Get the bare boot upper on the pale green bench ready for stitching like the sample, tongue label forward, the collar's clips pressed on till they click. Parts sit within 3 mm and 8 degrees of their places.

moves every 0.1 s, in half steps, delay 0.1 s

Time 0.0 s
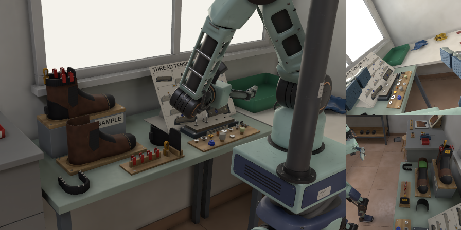C522 R551595548553507585584514447138e545512461

hold
B502502500
B506508500
B513515500
B519522500
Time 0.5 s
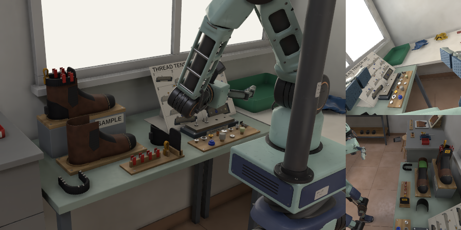C522 R549595548552507585584514447138e543512462

B523527500
B526530500
B527532501
B527531501
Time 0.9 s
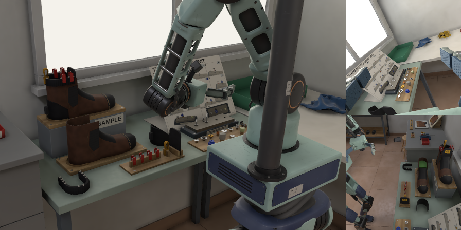C522 R532595550552507585584514447138e529512463

B525529500
B522525500
B517520500
B511513500
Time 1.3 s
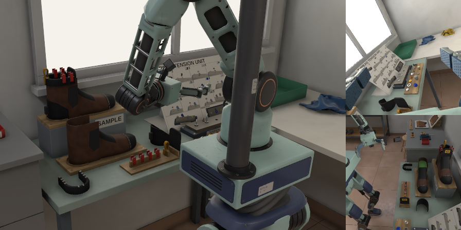C522 R514595551552507585584514447138e509512464

B505506500
hold
hold
R500500500 B500500500
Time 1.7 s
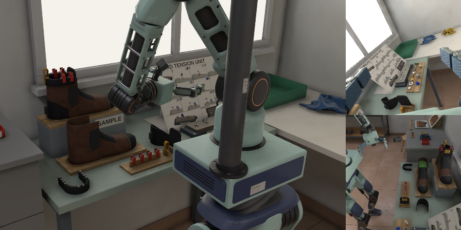C522 R513595551552507585584514447138e507512465

R490504506497498500500
R476512518492492499500
R461522535486486499500
R442532549480482499500
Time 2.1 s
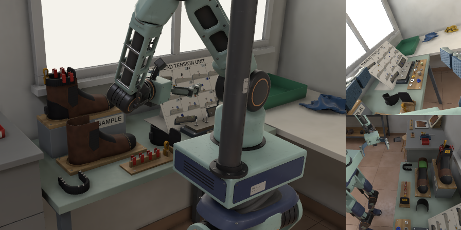C522 R508597555548512587587511451138e506512467

R420540560475474496500
R402544568471466494500
R391546576468460494500
R379546581465452491500
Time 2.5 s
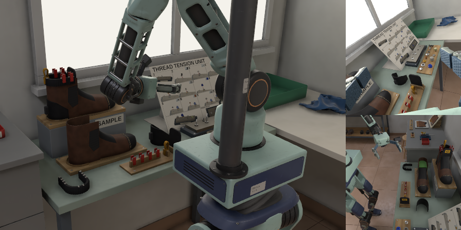C522 R490606568532527591594500467138e502512472

R375542579465448488500
R377538575466442482500
R383534570467438478500e500486569
R397530565470434476500e504484574
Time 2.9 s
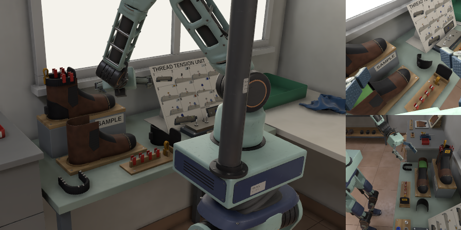C522 R464615585501549587598484508138e499510484

R419524559472434474500
R443518550475434472500
R469514544479436468500
R496512538479438465500
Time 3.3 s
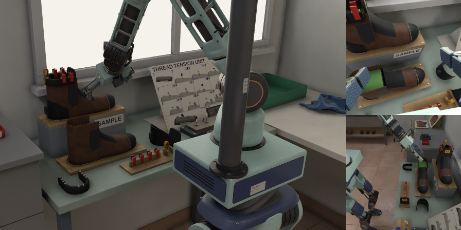C522 R447621598474570567574470560138e499508502

R522510534481442463500
R544506528484450466500
R557504522485456468500e530488551
R565504519485462471500
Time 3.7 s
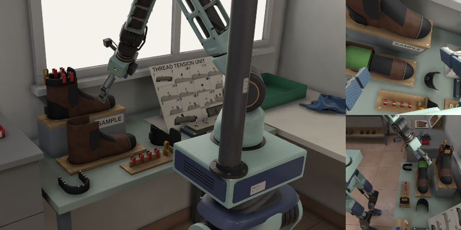C522 R455623604472585545535465587138e504506513

R568504517487470474500
R562502512490476477500
R550500509493482483500e513498518
R537500505495488488500e513498515
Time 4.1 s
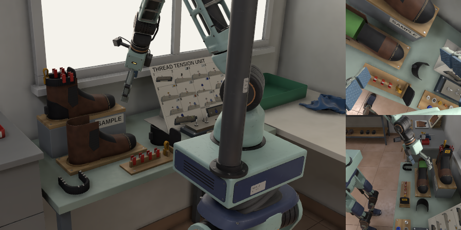C522 R467623607479592533512469594138e507505518

R520500504496494493500
R506500500
R500500500500502500500
hold
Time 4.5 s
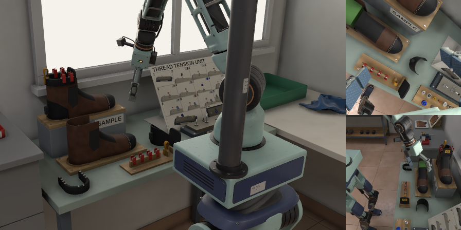C522 R471623607481593530507471595138e508505520

hold
R505520512499490493460
R511542525497480484460
R518562538493472477460
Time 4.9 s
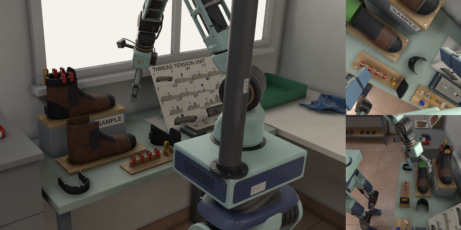C522 R472626609483594529502471596136e507506522

R521574545490464471460
R525582550488460471460
R525584550485458474463
R524580548484458476500
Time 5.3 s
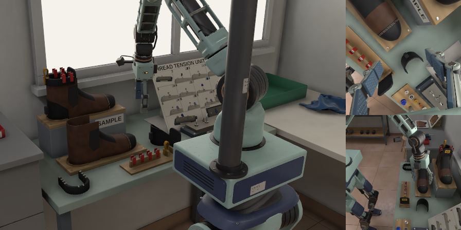C522 R478645620499599515465485593077e495523541

R523574547486460481500
R519560537487468488500
R514542525489478494500
R506520513496490498500
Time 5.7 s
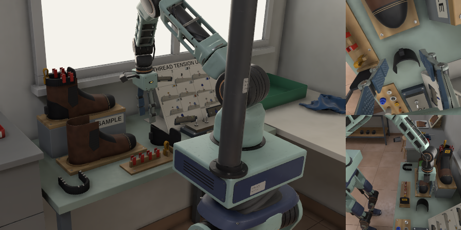C522 R482658628507600505442500582070e494537556

hold
hold
R499498499500500500500
hold
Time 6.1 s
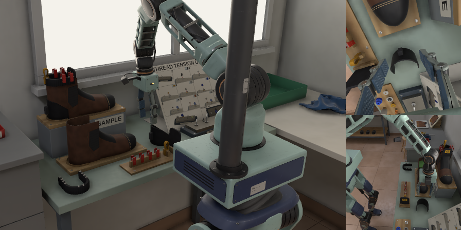C522 R482659629507600505442500581070e494538556

R501510499500500500466
R502528496
R503544492497500500500
R505554490
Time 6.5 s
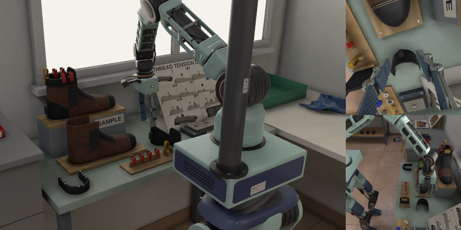C522 R482664628507600504441501581046e493541558

R506556492
R504550496
R503542500
R501532501
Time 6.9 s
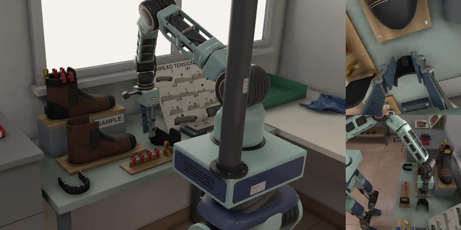C522 R483676627507600503442502581036e492547561

R501518501
R500508500
R500502500499502501500
hold
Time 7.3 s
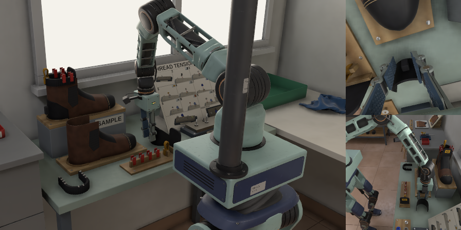C522 R483678627507600503442501581036e492548562

R500498500500500500464
hold
R500500500
hold
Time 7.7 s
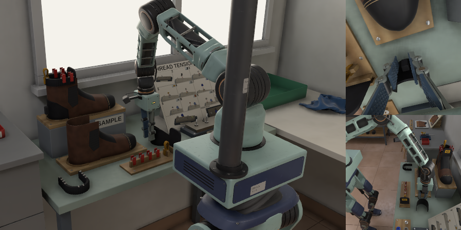C522 R483678627507600503442501581018e492548562

hold
hold
hold
hold
R500474500
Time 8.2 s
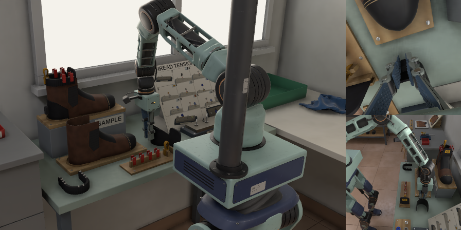C522 R483678627507600503442501581013e492548562

R499446496500498500500
R493420483501496501500
R486412467503494500500
R474420443501492499500
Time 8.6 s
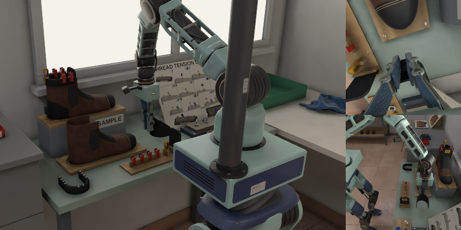C522 R482663623506600505440499580013e494536555

R463442423499492499500
R459468411499494499500
R456484405499494499500
R452490401500492500500
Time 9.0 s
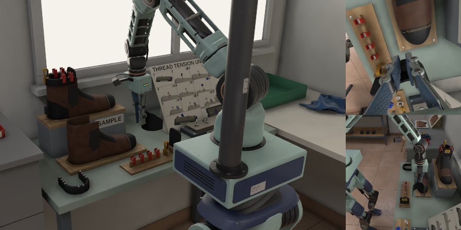C522 R475654607506600505436500577013e493527543

R451492399499494501500
R451494402497494500500
R450494405497494500500
R445498407499494499500
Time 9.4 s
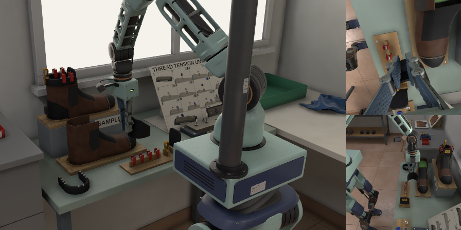C522 R463652583505600505432500573013e490520526

R437500411500494500500
R431506417500492500500
R425510422499492501500
R419514430499494501500
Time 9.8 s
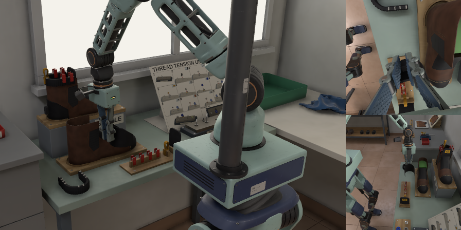C522 R448653564506600506428500569013e485521514

R412514437499494501500
R410518441500494500500
R410520446500494500500
R407522452499494501500
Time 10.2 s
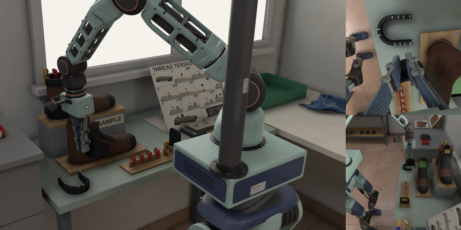C522 R428657551506600506425501566013e477529507

R405522462499494501500
R409524500
R413524537500504503500
R428522569500516503500
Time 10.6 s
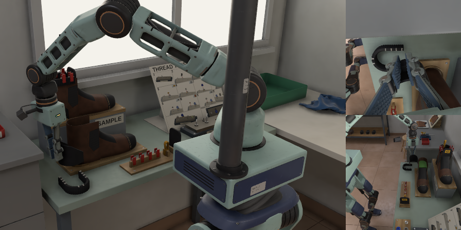C522 R410661548507600506423501564013e470540506

R444518585500524503500
R464514577500526503500
R481510557500524503500
R493504531501516501500
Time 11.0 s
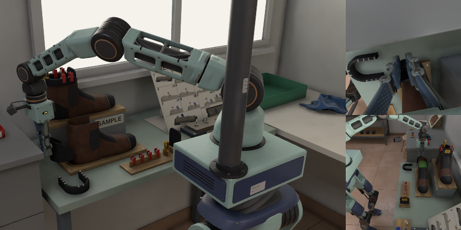C522 R399666565507600504437501577013e464561521

R498500510
hold
hold
R518508511
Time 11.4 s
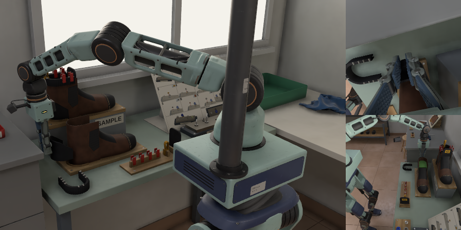C522 R399666566507600504439501579013e464562522

R536518522
R542522527499500499500
R542522527
R537518526
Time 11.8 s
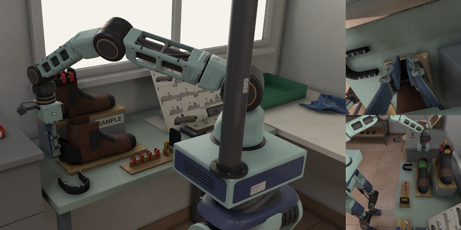C522 R406669570507600503439502579013e465559523

R533516522
R520520514
R507524505
R501516501
